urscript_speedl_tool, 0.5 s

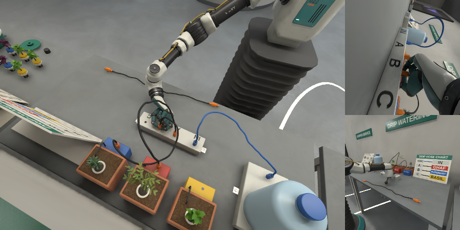R -3 632 337, -33 38 -87, 89 -17 -41, 0, tips 12 37 104, 18 60 108, 6 45 63, -10 44 56, -22 42 51. Base. Camera 681, 7 83 55, 100 -9 0

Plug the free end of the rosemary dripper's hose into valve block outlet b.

speedl(in_tool([-0.015, 0.005, -0.005, 0.08, 0.00, -0.19]), a=5)
rq_move(255)
set_thumb([-0.003, -0.030, 0.026])
set_index([-0.006, 0.031, 0.023])
set_middle([0.000, -0.001, 0.008])
set_ring([0.000, -0.002, 0.009])
set_little([0.000, 0.000, 0.003])
set_base([0.000, 0.000, 0.000])
